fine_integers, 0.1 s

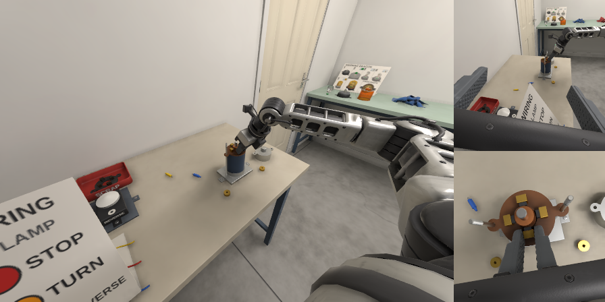R 506 -322 141, 49 10 -87, 20 -98 0, 15. L 332 315 444, 45 -87 -18, -87 -40 -29, 110. Base. Head -29 36. Camera 117 -42 477, 71 -39 -59, -49 -87 0
50563,-32226,14061,-29709,-2946,-7915,1546,33204,31471,44374,16133,-13384,16070,11000,0,0,0,-5067,6270

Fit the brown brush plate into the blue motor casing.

50567,-32225,13967,-29704,-2935,-7882,2808,33204,31464,44376,16132,-13384,16069,11000,-1,-1,-2,-5064,6266
